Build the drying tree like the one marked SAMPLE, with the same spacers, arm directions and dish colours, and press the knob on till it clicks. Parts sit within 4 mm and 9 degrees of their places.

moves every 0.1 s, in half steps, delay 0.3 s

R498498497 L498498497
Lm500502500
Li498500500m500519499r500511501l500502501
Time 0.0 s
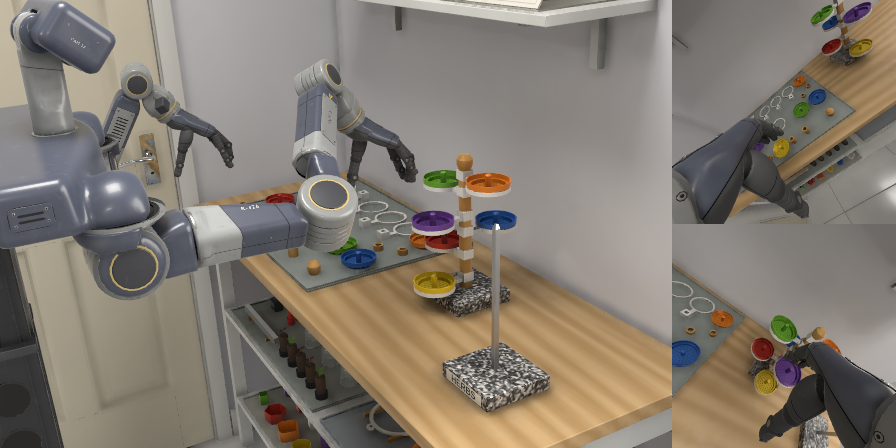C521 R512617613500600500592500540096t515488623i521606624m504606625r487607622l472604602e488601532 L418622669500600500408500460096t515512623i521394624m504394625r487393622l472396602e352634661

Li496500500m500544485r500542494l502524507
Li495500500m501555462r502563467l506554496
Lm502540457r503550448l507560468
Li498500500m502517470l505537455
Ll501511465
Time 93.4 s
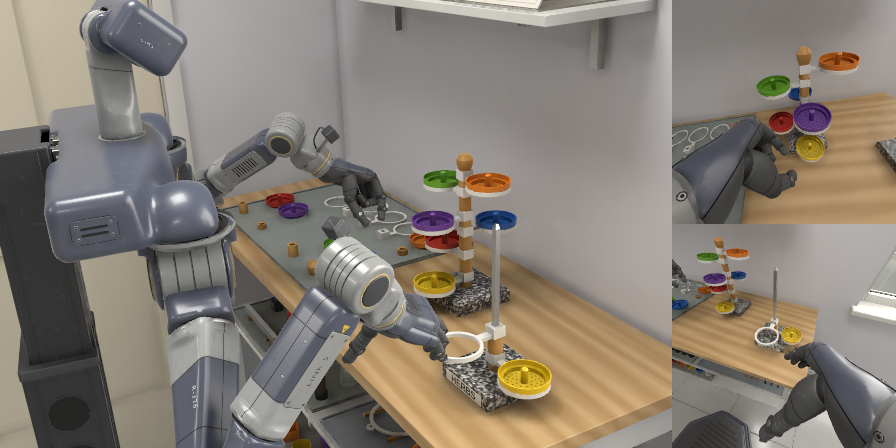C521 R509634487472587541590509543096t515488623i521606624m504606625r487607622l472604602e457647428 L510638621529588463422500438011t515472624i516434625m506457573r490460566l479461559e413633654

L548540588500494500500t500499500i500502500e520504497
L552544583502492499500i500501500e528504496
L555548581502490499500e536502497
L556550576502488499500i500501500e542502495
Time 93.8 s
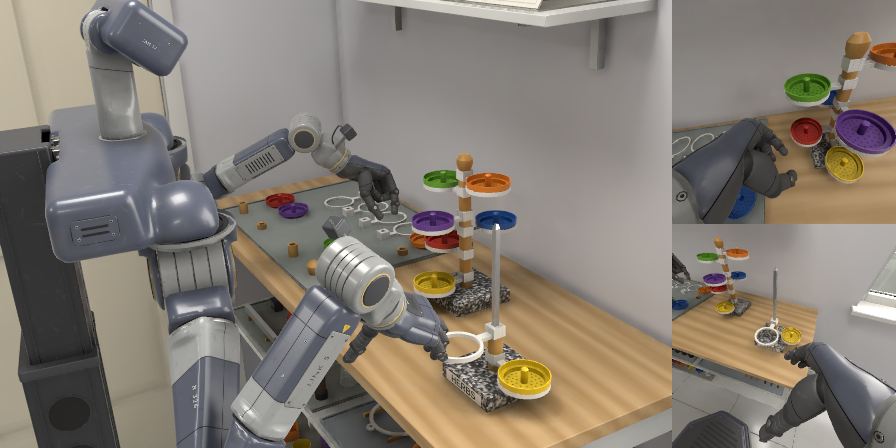C521 R509634487472587541590509543096t515488623i521606624m504606625r487607622l472604602e457647428 L519645642529588463423499437013t515473624i515433625m506457574r490460566l479461559e414634653

L556550567502488499500e545498496
L545540550502490499500
L533528534502492499500
L517514516
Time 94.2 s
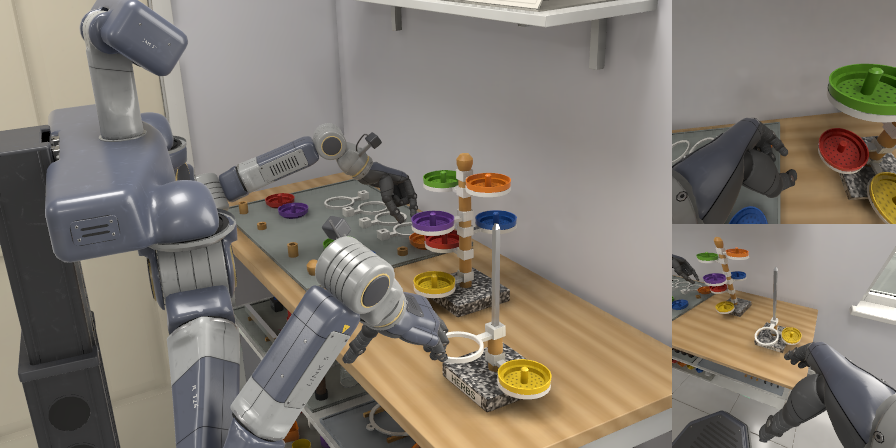C521 R509634487472587541590509543096t515488623i521606624m504606625r487607622l472604602e457647428 L532655660532588465427499431012t515472624i515434625m506457574r490460567l479461559e422634652

hold
hold
hold
hold
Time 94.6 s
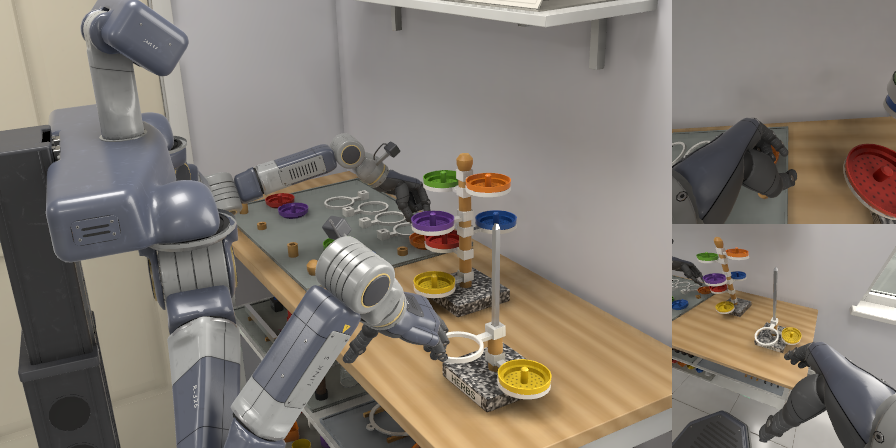C521 R509634487472587541590509543096t515488623i521606624m504606625r487607622l472604602e457647428 L538661667533588467430500428012t515472624i515434625m506457574r490460567l479461559e426634652

hold
L499498498
L501498497
hold
L499498498
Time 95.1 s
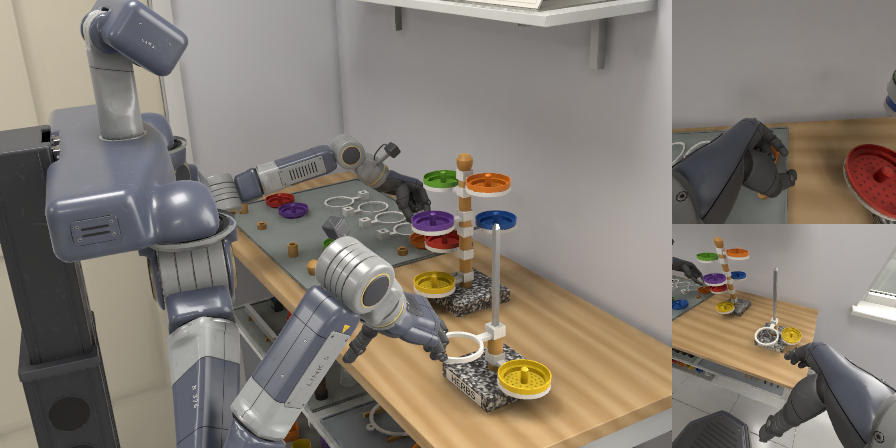C521 R509634487472587541590509543096t515488623i521606624m504606625r487607622l472604602e457647428 L538661666534588468430500428012t515472624i515434625m506457574r490460567l479461559e426634652

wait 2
B500502501
B499509505
B498520511
B497532517
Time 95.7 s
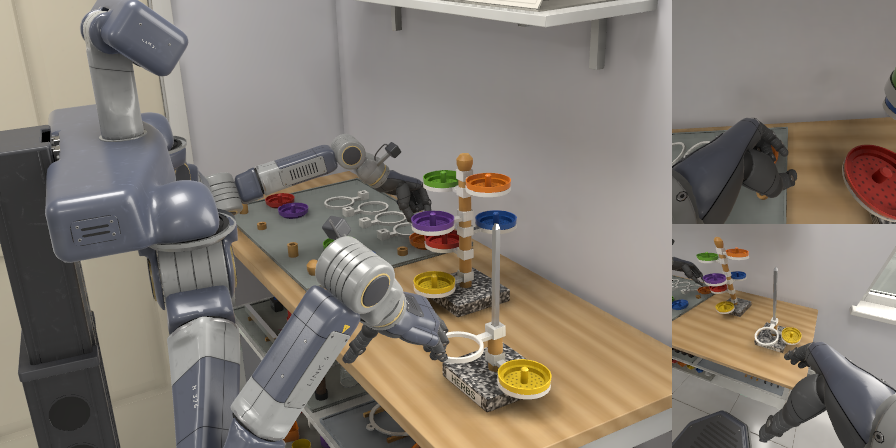C521 R509634487472587541590509543096t515488623i521606624m504606625r487607622l472604602e457647429 L538661666534588468430500428012t515472624i515434625m506457574r490460567l479461559e426634652

B496542523
B494550527
B493556531
B493561534
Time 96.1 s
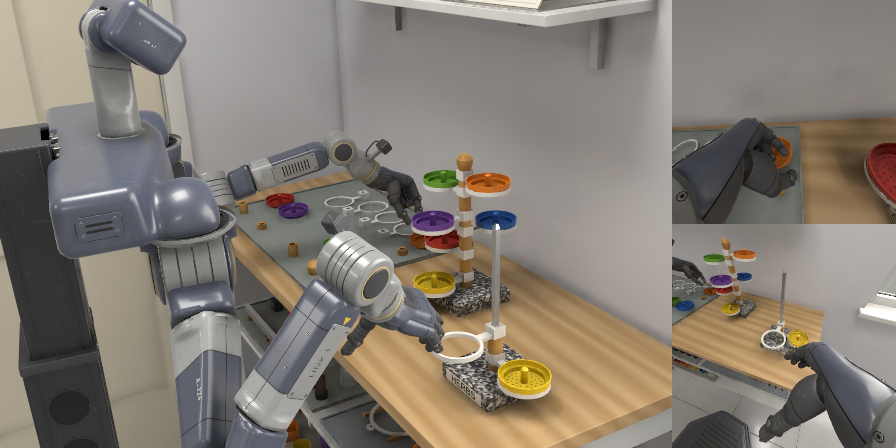C521 R507634499471587540588509546096t515488623i521606624m504606625r487607622l472604602e456647442 L529660679535589469433500426012t515472624i515434625m506457574r490460567l479461559e415634664

B492564536
B492565536
B492564535
B493560533
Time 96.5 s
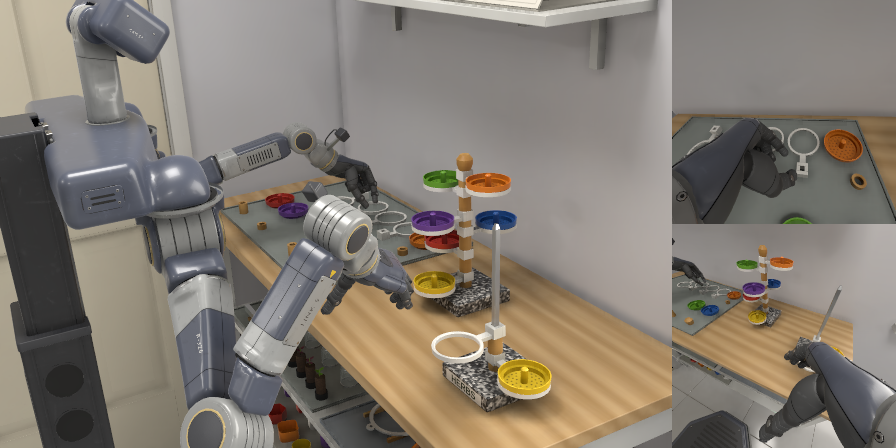C521 R498634532467587537583509555096t515488623i521606624m504606625r487607622l472604602e453647471 L502661714538588473441500419012t515472624i515434625m506457574r490460567l479461559e389634687

B494555531
B495549527
B495541522
B496531517
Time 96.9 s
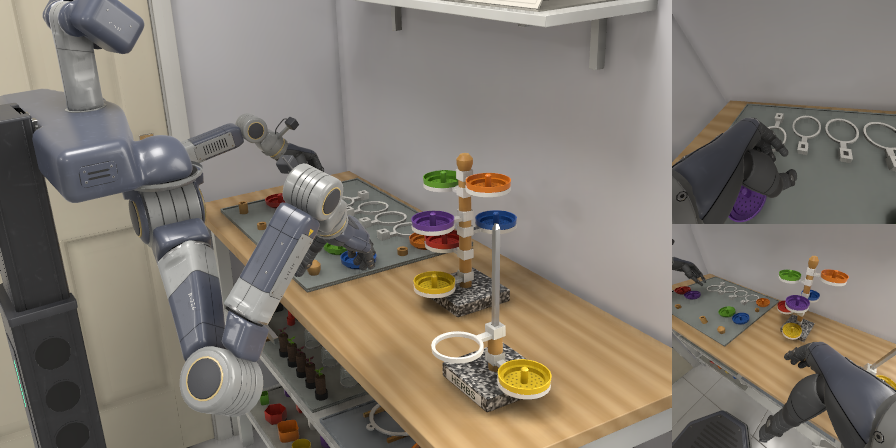C521 R484634566463587533577509563096t515488623i521606624m504606625r487607622l472604602e447647500 L469661748541588476449500414012t515472624i515434625m506457574r490460567l479461559e361634708

B498520512
B499509506
hold
hold
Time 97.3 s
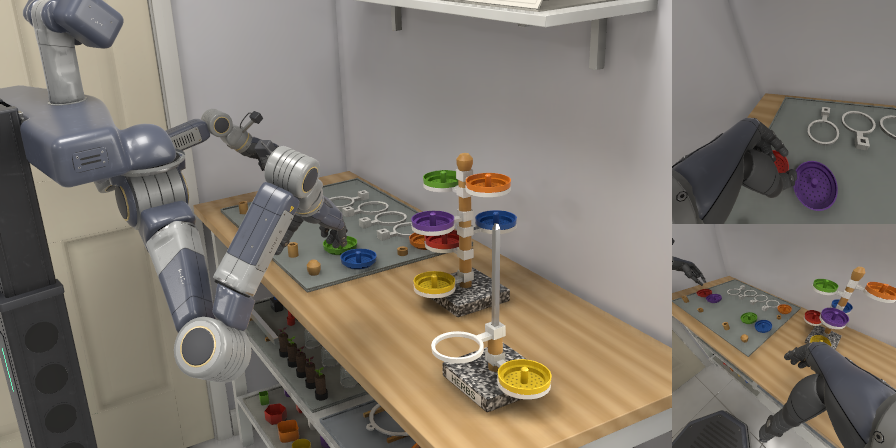C521 R474634586462587530573509568096t515488623i521606624m504606625r487607622l472604602e442647515 L448661766542588479455500411012t515472624i515434625m506457574r490460567l479461559e345634718

hold
hold
hold
hold
